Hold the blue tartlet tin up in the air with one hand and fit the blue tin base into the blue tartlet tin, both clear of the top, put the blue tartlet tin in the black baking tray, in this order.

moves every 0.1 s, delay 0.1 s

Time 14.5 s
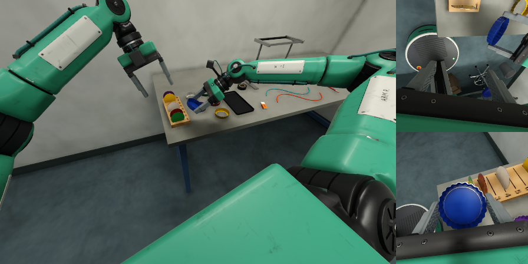C547 R499590370425565486484502599079e621539332 L467561353538591484591466525088e400547289

R540508532500509488500
R540509532500509488500
R541508532500509488500
R542508532500510488500e502501498
R542507531500509489500
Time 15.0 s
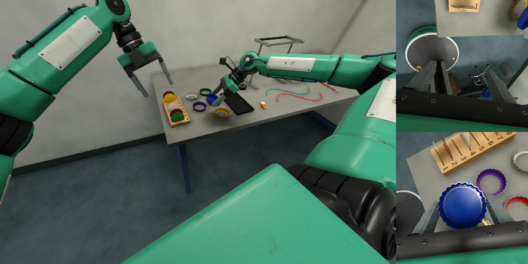C547 R521595388439579498501504600079e625540328 L466561353538591484591466525088e400547289

R542507532500508489500
R541507532500508490500
R541507532500508490500
R542507531500507490500
R541507530500507490500e491494508
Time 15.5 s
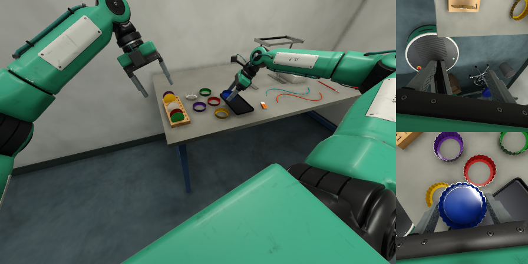C547 R541599404453588504515503599079e624539328 L466561353538591484591466525088e400547289

R537512527500507490500e490496509
R530517522500506492500
R517523512
R507527504501501498500
R501518500
